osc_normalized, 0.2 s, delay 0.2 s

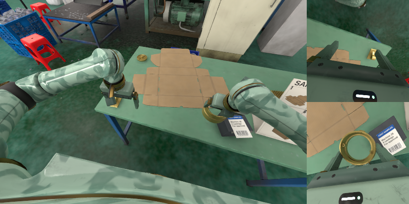R 447 -210 176, 41 -6 -91, -15 -99 -1, 97. L 382 200 188, 1 -1 -100, 0 100 -1, 110. Base. Head 11 54. Camera 123 14 608, 57 11 -81, 20 -98 0

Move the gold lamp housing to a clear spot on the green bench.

[0.006, -0.029, 0.004, 0.006, 0.003, -0.026, -0.57, 0.000, 0.000, 0.000, 0.000, 0.000, 0.000, -1.00, 0.000, 0.000, 0.000, 0.000, 0.000]
